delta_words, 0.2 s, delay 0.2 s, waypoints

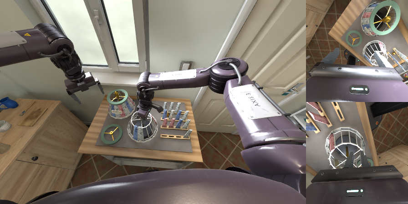R -52 573 307, -10 98 -19, -36 -21 -91, 20. L -330 408 365, 0 100 0, 81 0 58, 110. Base. Camera 808, 0 78 62, 100 0 0

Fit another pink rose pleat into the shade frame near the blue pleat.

R right 102 down 22 away 35 tipaway 9 ccw 14 tipright 3 L right 0 tipaway 0 B500500500
